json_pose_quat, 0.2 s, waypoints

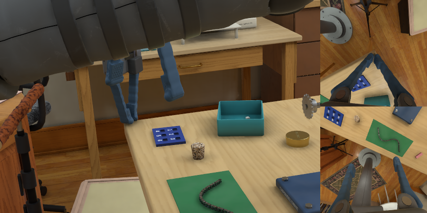R 399 -115 215, 0 0 -100, 12 -99 0, 124. L 586 230 14, 1 0 -100, 92 39 1, 3. Camera -53 -780 468, 55 76 -34, 79 -61 -8
{"right": {"position": [0.399, -0.115, 0.215], "rotation": [0.001, -0.998, -0.060, 0.000], "gripper": 0.124}, "left": {"position": [0.586, 0.230, 0.014], "rotation": [0.003, 0.554, 0.832, 0.003], "gripper": 0.003}}

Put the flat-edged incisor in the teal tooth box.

{"right": {"position": [0.400, -0.115, 0.215]}, "left": {"position": [0.583, 0.229, 0.012], "rotation": [0.002, 0.593, 0.805, -0.001], "gripper": 0.005}}
